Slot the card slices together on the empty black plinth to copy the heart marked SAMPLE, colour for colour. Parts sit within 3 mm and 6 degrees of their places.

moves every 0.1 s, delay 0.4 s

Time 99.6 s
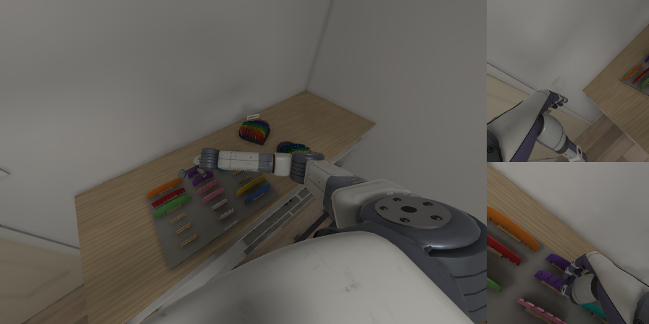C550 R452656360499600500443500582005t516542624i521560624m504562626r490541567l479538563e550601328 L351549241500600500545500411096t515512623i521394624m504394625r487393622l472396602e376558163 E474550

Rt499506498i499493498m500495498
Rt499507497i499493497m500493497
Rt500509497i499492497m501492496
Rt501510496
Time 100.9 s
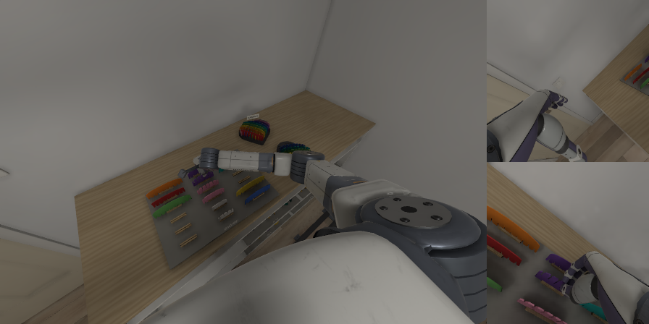C551 R452654360499600500443500582000t515541624i520553623m504553624r490541567l479538563e550600329 L351549241500600500545500411096t515512623i521394624m504394625r487393622l472396602e376558163 E474550

R555493526498508498500
R557498528498507498500
R558500528498507498500
R557499528498507498500e540484494
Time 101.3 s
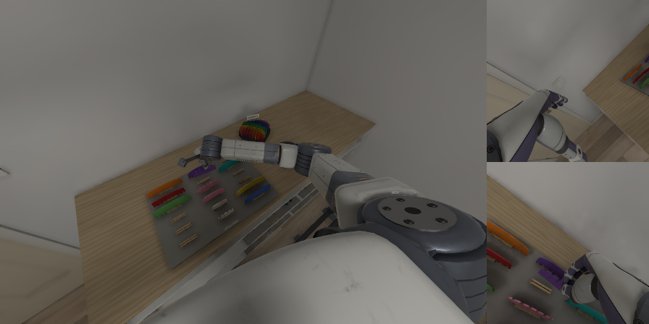C550 R465641366501600499448501586000t516541624i520553623m504552624r490541567l479538563e560594332 L351550241500600500545500411096t515512623i521394624m504394625r487393622l472396602e376558163 E474550

R557499527498508499500e537483493
R557499527499508499500e534484492
R558500528499507498500e530485491
R557500528498507498500e526485491
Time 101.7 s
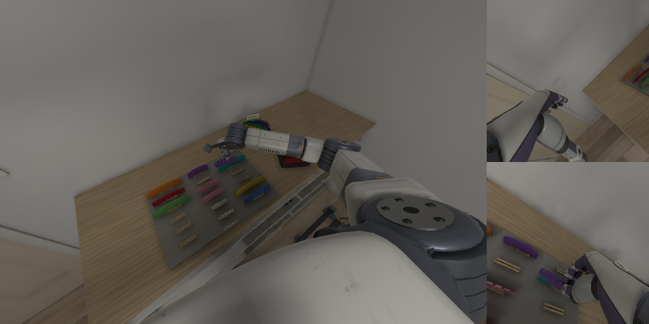C551 R486641376503600496456505590000t516541624i520553623m504552624r490541567l479538563e577589329 L351549241500600500545500411096t515512623i521394624m504394625r487393622l472396602e376558163 E474550

R556500527498508498500
R556500527499508498500
R557499527499507498500
R558499528499507498500
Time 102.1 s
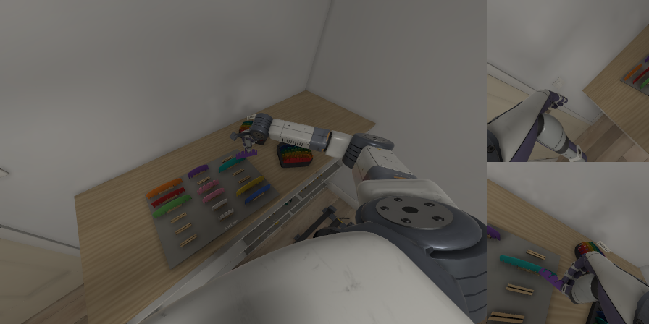C550 R511640388505600494467507594000t516541624i520553623m504552624r490541567l479538563e591582326 L351549241500600500545500411096t515512623i521394624m504394625r487393622l472396602e376558163 E474550

R557500527499507498500
R556499527499507499500
R550499524499507499500
R544499521499506498500e501494502
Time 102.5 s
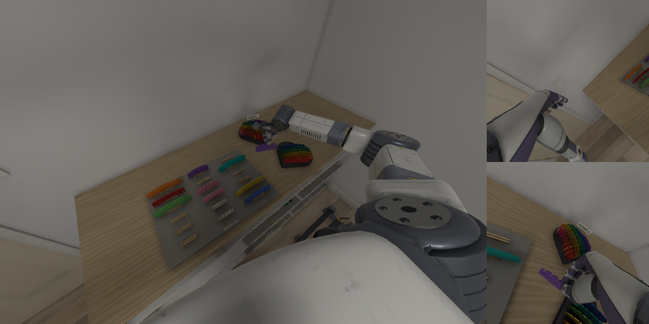C550 R536640400506599491478510597000t516541624i520553623m504552624r490541567l479538563e598577322 L351550241500600500545500411096t515512623i521394624m504394625r487393622l472396602e376558163 E474550

R534500517500505498500
R523499512500503499500
R511499506
hold
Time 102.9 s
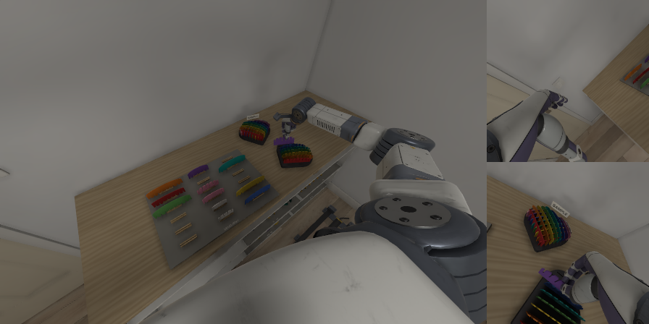C550 R559640411507599488489513599000t516541624i520553623m504552624r490541567l479538563e600575322 L351549241500600500545500411096t515512623i521394624m504394625r487393622l472396602e376558163 E474550

hold
hold
R501513500497493501500
R501524500495488502500
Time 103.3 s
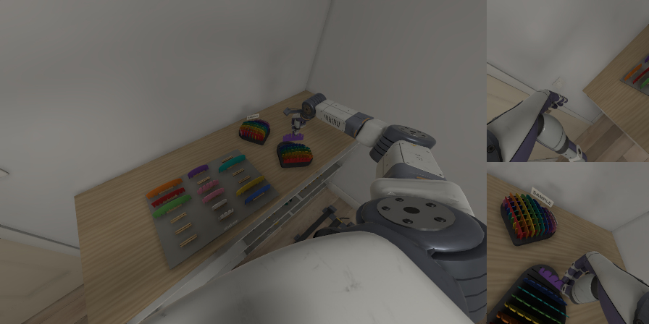C551 R568639415508599487492514599000t516541624i520553623m504552624r490541567l479538563e600574322 L351549241500600500545500411096t515512623i521394624m504394625r487393622l472396602e376558163 E474550

R501527501496491500500
R501523501499497498500
R501514500
hold
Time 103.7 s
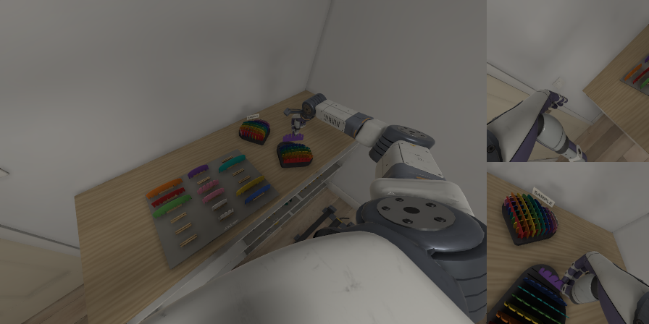C550 R568643415508599485485516598000t516541624i520553623m504552624r490541567l479538563e598576324 L351549241500600500545500411096t515512623i521394624m504394625r487393622l472396602e376558163 E474550

hold
hold
hold
R499503500
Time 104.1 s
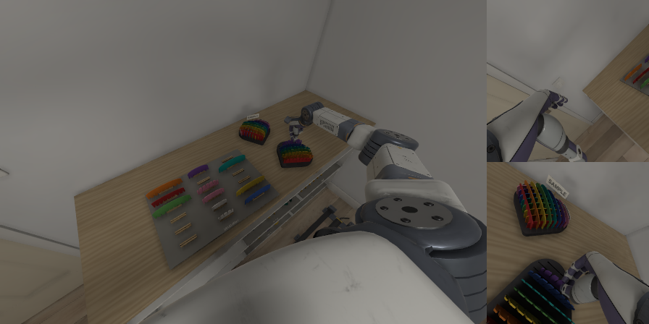C551 R569651415510598483481518596000t516541624i520553623m504552624r490541567l479538563e595579324 L351549241500600500545500411096t515512623i521394624m504394625r487393622l472396602e376558163 E474550

R499505501
R498504501
R497501501
R497501501
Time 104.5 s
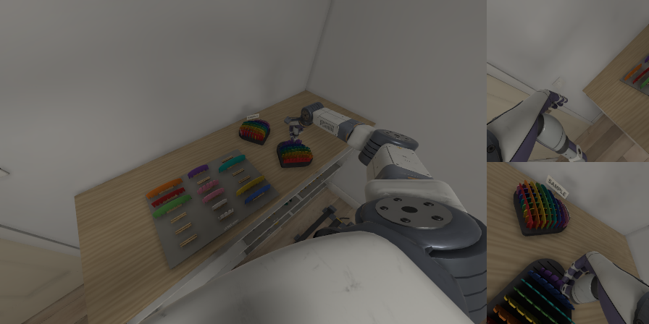C551 R569651415510598483481518596000t516541624i520553623m504552624r490541567l479538563e595579324 L351549241500600500545500411096t515512623i521394624m504394625r487393622l472396602e376558163 E474550

R497501501501500500500
R496500500
R496500500502500500500
R496500500503499500500
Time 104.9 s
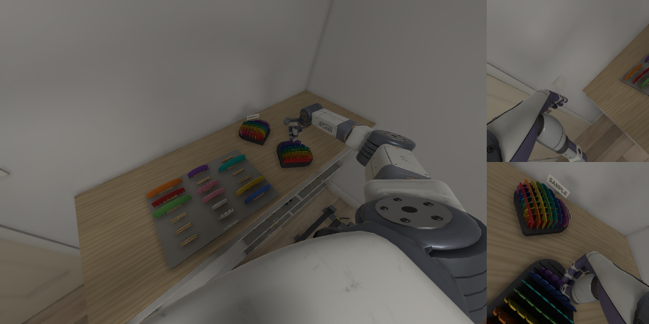C550 R568652415510598483481518596000t516540624i520553623m504552624r490541567l479538563e594580325 L351549241500600500545500411096t515512623i521394624m504394625r487393622l472396602e376558163 E474550

R496500499
R497501498502500501500
R497501497503500502500
R498501497502500503500
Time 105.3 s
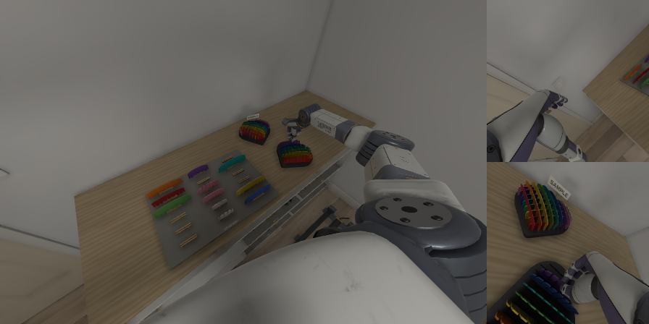C550 R566652416510598486480516597000t516540624i520553623m504552624r490541567l479538563e594580324 L351549241500600500545500411096t515512623i521394624m504394625r487393622l472396602e376558163 E474550

R498501498501500504500
R499502499500500504500
R501503500499500505500
R502504501499500506500
